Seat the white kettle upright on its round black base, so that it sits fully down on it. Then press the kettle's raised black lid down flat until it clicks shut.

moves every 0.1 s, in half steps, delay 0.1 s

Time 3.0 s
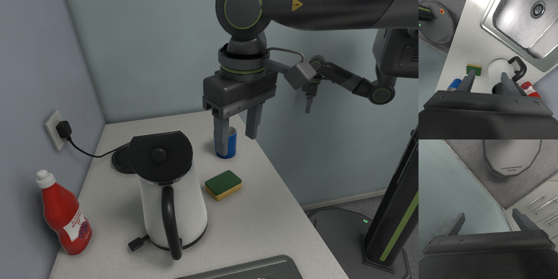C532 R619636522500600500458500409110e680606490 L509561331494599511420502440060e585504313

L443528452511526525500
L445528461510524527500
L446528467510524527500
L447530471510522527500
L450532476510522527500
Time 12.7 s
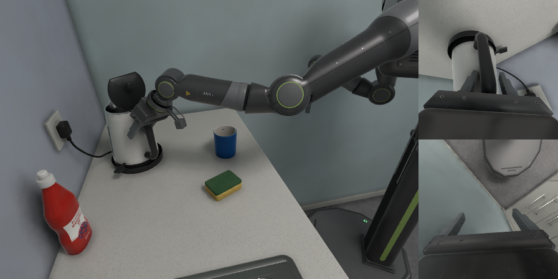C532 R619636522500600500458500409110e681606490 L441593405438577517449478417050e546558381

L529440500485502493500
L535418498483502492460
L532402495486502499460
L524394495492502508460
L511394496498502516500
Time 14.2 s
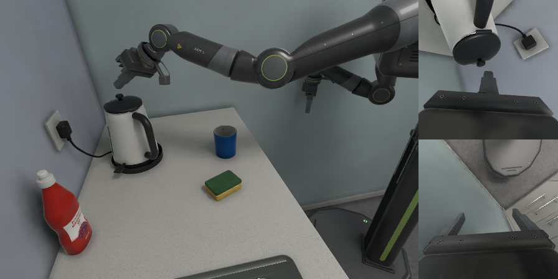C532 R620636522500600500458500409110e681606489 L426562422421560513456459420000e539543397

L494528509
L502528500
L504522499
L506524499
hold
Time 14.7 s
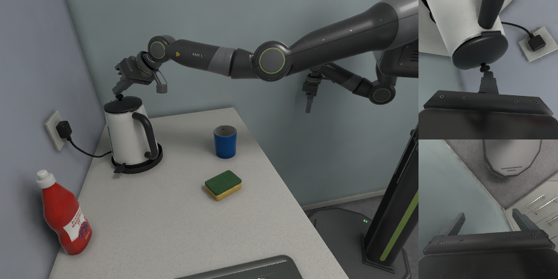C532 R620636522500600500458500409110e681606489 L424566424419557513457458420000e539543399

hold
hold
L503526497
L505532495
hold
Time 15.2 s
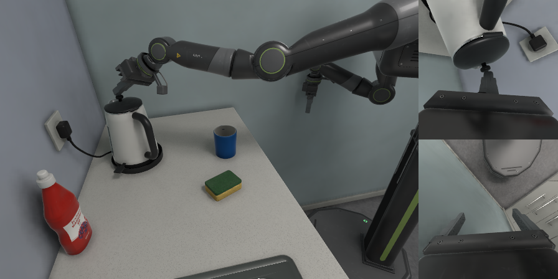C532 R620636522500600500458500409110e680606490 L424567424419557513457457420000e539543399

L505528495
hold
hold
L507516496
L508500494499500494540
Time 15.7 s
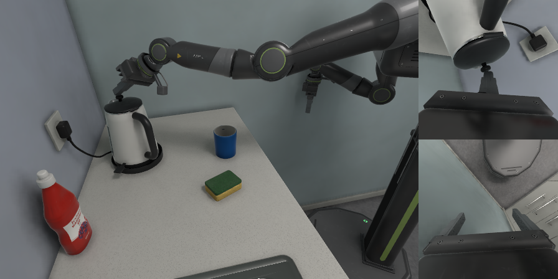C532 R620636522500600500458500409110e680606490 L424567424419557513457457420000e539543399

L510472494499500494540
L516444493499498496540
L539430491500498500540
L564434488500500500540
L568446489500500500540
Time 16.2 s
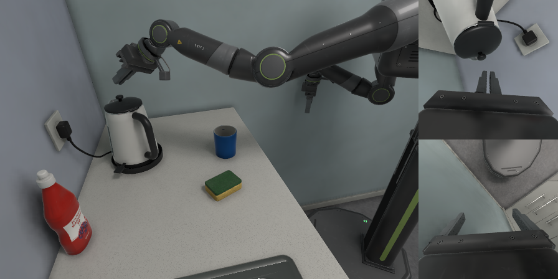C532 R620636522500600500458500409110e681606489 L432554422420559513456458420021e541548393

L560460491500500500540
L542476495500500500540
L527484498500500500531
L516492500
L508496500
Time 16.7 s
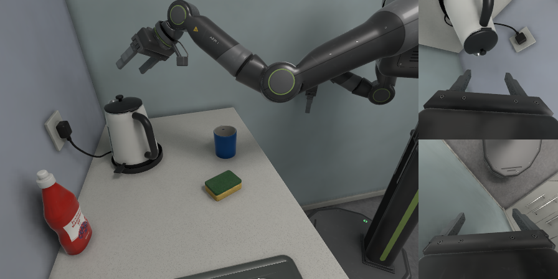C532 R619636522500600500458500409110e681606490 L441548420420559513457458420080e543552388

hold
hold
hold
hold
hold
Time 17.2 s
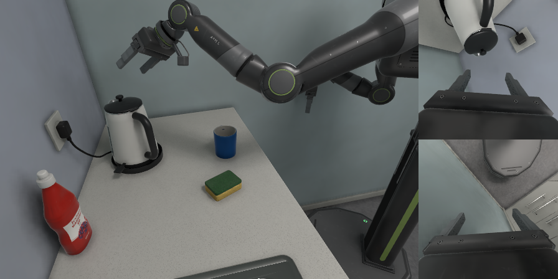C532 R620636522500600500458500409110e681606490 L442548420420559513457458420080e543553387

hold
hold
hold
hold
hold
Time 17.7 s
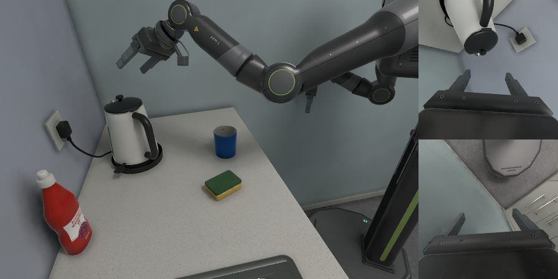C532 R620636522500600500458500409110e681606490 L442548420420559513457458420080e543553387

done
